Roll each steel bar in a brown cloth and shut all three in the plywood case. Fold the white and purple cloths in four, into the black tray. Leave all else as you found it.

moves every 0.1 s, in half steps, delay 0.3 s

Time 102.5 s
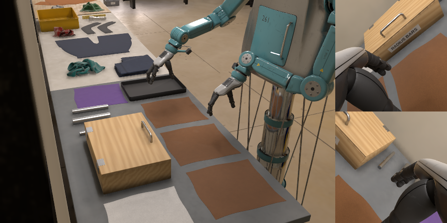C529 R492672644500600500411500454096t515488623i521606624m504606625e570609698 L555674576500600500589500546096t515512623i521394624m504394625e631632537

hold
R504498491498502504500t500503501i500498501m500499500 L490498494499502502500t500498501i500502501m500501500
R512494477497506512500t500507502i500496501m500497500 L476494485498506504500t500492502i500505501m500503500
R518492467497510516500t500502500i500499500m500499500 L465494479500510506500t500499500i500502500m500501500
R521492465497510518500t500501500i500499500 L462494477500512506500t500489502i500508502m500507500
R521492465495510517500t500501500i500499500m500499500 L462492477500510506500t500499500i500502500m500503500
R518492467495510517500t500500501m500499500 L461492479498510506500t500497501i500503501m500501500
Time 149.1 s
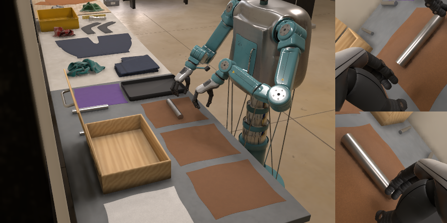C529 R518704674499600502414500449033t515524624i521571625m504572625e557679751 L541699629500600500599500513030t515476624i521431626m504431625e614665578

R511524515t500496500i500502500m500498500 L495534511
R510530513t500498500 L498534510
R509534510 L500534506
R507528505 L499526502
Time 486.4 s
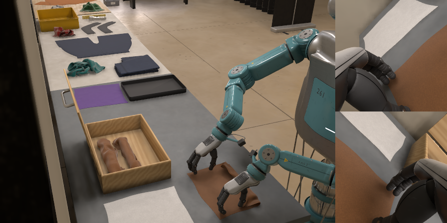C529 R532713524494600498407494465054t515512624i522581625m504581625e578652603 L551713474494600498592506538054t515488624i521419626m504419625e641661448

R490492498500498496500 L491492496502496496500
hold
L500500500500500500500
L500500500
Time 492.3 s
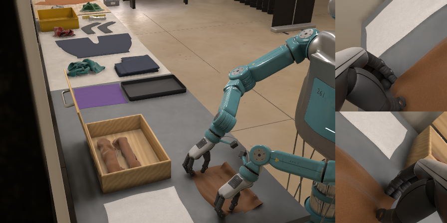C529 R528715524500600500405500468028t516527624i521569625m504571625e578652599 L548715473499600500587501549026t516471623i521431625m504429625e636661453

R502502501t500499500i500501500m500501500 Lt500496499i500503500m500502500
R502502501t500506499i500496500m500499500 L503504499
Rt501513497i500492498m500496499 Lt500499500i500501500
Rt501517496i500489498m500495499 Lt500501501
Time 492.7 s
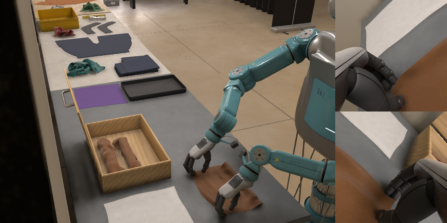C529 R528715524500600500405500468029t515525624i521569625m504569625e578652599 L548715473499600500587501549021t515469623i521434624m504432624e636661453

Rt501511497m500496499 Lt500502501i500499501m500500501
Rm500497499 Lt500499500i500501500m500501500
R500500500t500500501i500499500m500498500 L502504501m500501500
R502500501 Lt500496499i500504499m500502500
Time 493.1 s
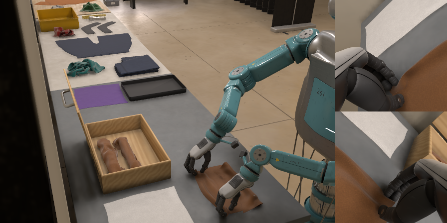C529 R529715524500600500405500468013t516536622i521562624m504566624e578652599 L549715473499600500587501549018t516467623i521435624m504434624e637661453

Rt499498502i500501501m500499501 L504504502t500495499m500502500
Rt499497501 Lm500502500
Rt499496501i500501501 Lt500498500
R500500500 Lt500497499i500502500m500501500
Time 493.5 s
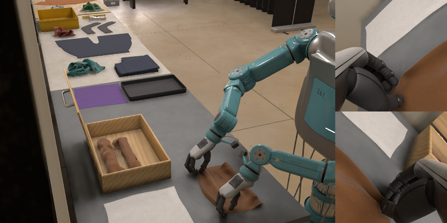C529 R529715524500600500405500468006t516540622i521559623m504563624e578652599 L549715473499600500587501549014t516466623i521437624m504435624e637662453

R502500501t500497501i500501500 Lt500495499i500503500m500502500
Rt500495502i500502501m500499501 L503502499t501493498i500504499m500503500
R502502501t500499501i500501501m500501501 Lt501490497i499507498m500504499
Rt500504499i500497500m500499500 L502502501
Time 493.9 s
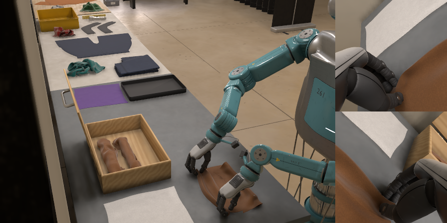C529 R529715524500600500405500468010t515537623i521560624m504563624e578652599 L549715473499600500587501549011t516464623i521439624m504437624e637662453

Rt501506498i500495498m500498499 Lt500496499i500503500m500502500
Rt501506498 Lt500496499i500503499
Rt500505499i500497499m500498499 L502502501m500501500
R502500501t500506498i500497499m500498499 Lt500497499i500502499m500501500
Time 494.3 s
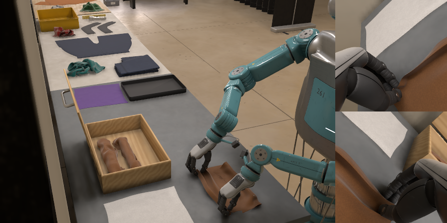C529 R529715524500600500405500468009t515537623i521560625m504562625e578652600 L550715474499600500587501549001t516458621i520443623m504441623e637662453

Ri500497499 Lt500499500i500502500
Rt500504499 Lt500500501i500501500m500499500
Rt500502500i500498500 Lt500501501m500499501
Rt500501500 Lt500502501i500500501
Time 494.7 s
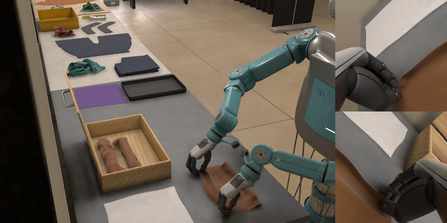C529 R529715524500600500405500468002t516542622i521556624m504560624e578653600 L550715474499600500587501549000t516458622i521443624m504442624e637662452

Rm500500501 Lt500503501i500499501
Rt500499500i500499500 Lt499503501
Rt500498501i500500501 Lt499503501
Rt500497501i500501500
Rt500502500i500499500m500499500 Lt500499500i500501500m500501500
Rt501509497i499494498m500496499 Lt501492497i500505498m500503499
Rt501513495i499491497m500495498 Lt501486494i500509496m500505498
Rt501513495 Lt501487495
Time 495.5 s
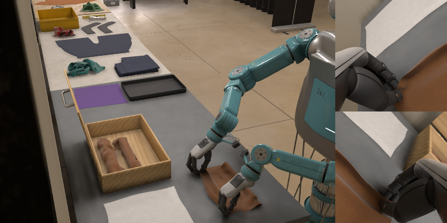C529 R530715524500600500405500468003t516540623i521556624m504560625e578653600 L550715474499600500587501549003t515460623i521443625m504441625e637662452

Rm500497499 Li499508497
hold
Ri500491497m500497499
Lm500503499
Rt501513495
Ri499491496m500496499
R501500498
R503490499 L502492501500504500500e500492489
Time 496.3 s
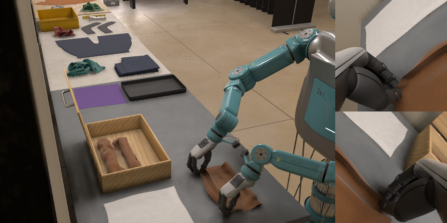C529 R530715525500600500405500468000t516542623i522555625m504557624e578653600 L550715474499600500587501549000t516457622i521444624m504444624e637662452

R504478500500498500500i499490496 L504480502500510500500
R507472503 L506472502499512502500i500509497
R512474503499498502500t501513495 L509474504499512502500m500501500
R514478504500498500500 L511476505499512502500
R514478504500498500500 L511478505500510500500t502489496m500501500
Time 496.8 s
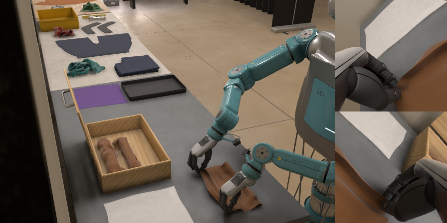C529 R531712524500600500405500467000t516542623i521556624m504557625e578651602 L551712474499600500590501544000t515457622i521444624m504446623e638660450

R517478505e494488515 L516478504500506500500
R520480509t502513495 L521478507i499510497
R528482512 L526480511t501488495
R532484511 L530484511i499510496m500501499
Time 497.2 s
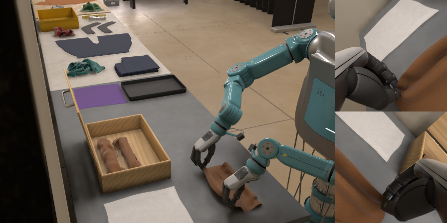C529 R533707525499600499406499466000t515543622i521556625m504557625e577651604 L553707475498600499593502538000t516456622i521444624m504447623e639659447

R534486512 L534488512i499510496
R534490512 L534490512m500501500
R534496512 L536496513
R534500512 L536500513
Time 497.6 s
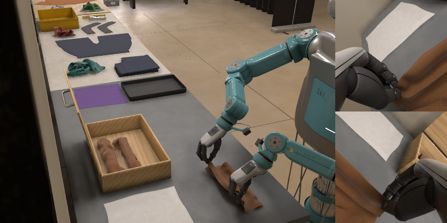C529 R539703528499600499406499466000t515543622i521556625m504557625e577649608 L559703477498600499593502537000t515456622i521444625m504448623e642660444

R538502514m501496498 L537502511m500501500e515502489
R538502514 L538502512
R536502513 L536502513
R536504513e505500513 L536504513
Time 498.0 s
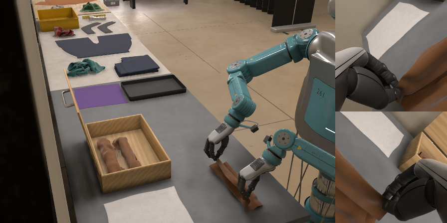C529 R547702530499600499406499466000t514544622i521555624m504556625e578650612 L566703480498600499593502538000t515456622i521444625m504448623e646661442

R534506512 L534506512
R532506511 L532506511
R532512511 L530510511
R528514510 L530514511
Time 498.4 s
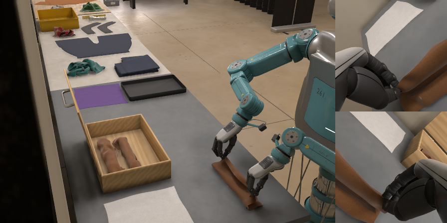C529 R554703533499600499406499466000t513544622i522555624m504556625e579652615 L574703483498600499593502537000t515456622i521444625m504448623e650662441

R528516510 L528518510
R527516509 L527516509
R517512507 L515510506
L506504502
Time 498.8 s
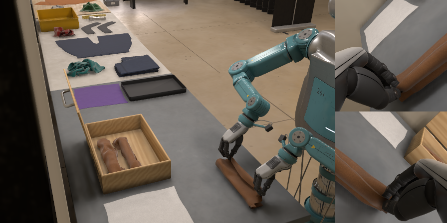C529 R561705535499600499406499466000t513544622i522555624m504556624e581653618 L581705485498600500593502537000t515456622i521444625m504448623e654664440

hold
hold
hold
R510506502 L510506502
R519512506 L519514506
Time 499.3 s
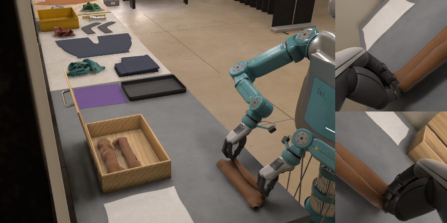C529 R564707536499600500406499466000t513544622i522555624m504556624e583655619 L583707486498600500593502537000t515456622i521444625m504448623e656665440

R522516509 L523516507
R520514509 L523514507
R518514508 L519514506
R519514506 L519514506
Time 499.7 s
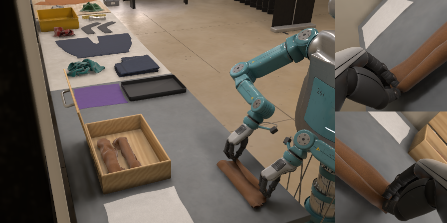C529 R567709537499600500406499466000t513544622i522555624m504556624e584656620 L587709487498600500593502537000t515456622i521444625m504448623e658666440

R517512505 L517512505
R515510506 L515510506e503500497
R509506504 L509506504e499498497
hold
